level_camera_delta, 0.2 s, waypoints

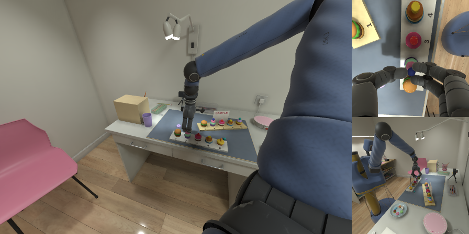R 78 450 596, 0 100 0, -31 0 -95, 6, tips 0 -17 159, 15 13 160, -15 11 160. Base. Head -37 31. Camera 534, 0 52 85, 100 0 0

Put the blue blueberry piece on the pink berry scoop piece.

R497504500500500500498t500501499i500499499m500500500 E501501
